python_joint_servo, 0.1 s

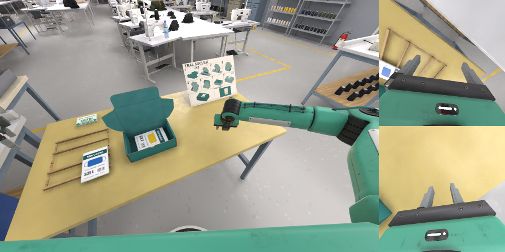R joints 81 43 -98 104 58 -72 77, 638 -203 96, 38 -5 -92, -14 -99 0, 42. L joints 59 69 -48 51 74 -93 115, 546 778 149, 0 -1 -100, 67 74 -1, 108. Torso joints 635. Base. Camera 134 -1 647, 69 -3 -72, -4 -100 0
right.servo_j([1.418, 0.748, -1.702, 1.821, 1.007, -1.257, 1.341])
right.gripper.move(0.042)
left.servo_j([1.025, 1.211, -0.835, 0.895, 1.297, -1.627, 2.012])
left.gripper.move(0.108)
torso.move(0.635)
base.move(0.000, 0.000, 0.000)

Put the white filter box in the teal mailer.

right.servo_j([1.418, 0.747, -1.702, 1.820, 1.007, -1.257, 1.341])
left.servo_j([1.025, 1.211, -0.835, 0.895, 1.297, -1.626, 2.012])
base.move(-0.010, 0.051, -0.119)
